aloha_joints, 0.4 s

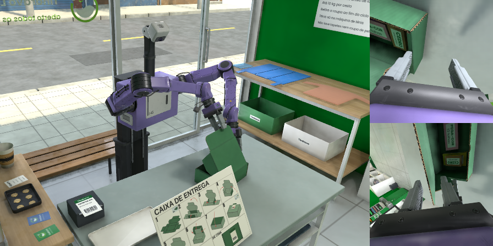R joints 131 11 68 99 -67 -81 21, 535 34 263, 61 0 -79, -79 0 -61, 40. L joints 124 43 42 110 -81 -43 80, 564 164 90, 42 -22 -88, 0 97 -24, 80. Torso joints 764. Base. Camera 1353 -1212 1001, -58 69 -44, 75 66 5
[2.159, 0.746, 0.739, 1.916, -1.413, -0.751, 1.394, 0.85, 2.284, 0.191, 1.185, 1.731, -1.177, -1.415, 0.367, 0.42, 0.764, 0.000, 0.000, 0.000]

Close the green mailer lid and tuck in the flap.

[2.129, 0.725, 0.729, 1.901, -1.456, -0.716, 1.414, 0.85, 2.224, 0.182, 1.168, 1.696, -1.247, -1.382, 0.357, 0.00, 0.763, 0.000, 0.000, 0.000]
